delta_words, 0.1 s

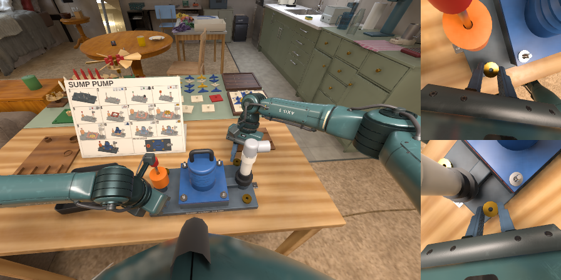R 98 482 391, -17 94 -30, -89 -1 46, 27. L -145 480 234, 16 94 31, 90 -1 -44, 27. Base. Camera 546, 0 70 72, 100 0 0

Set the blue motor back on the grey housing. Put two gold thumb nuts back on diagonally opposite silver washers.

R left 23 up 30 away 3 cw 3 close 9 L right 24 up 32 away 1 cw 2 close 8 B500500500
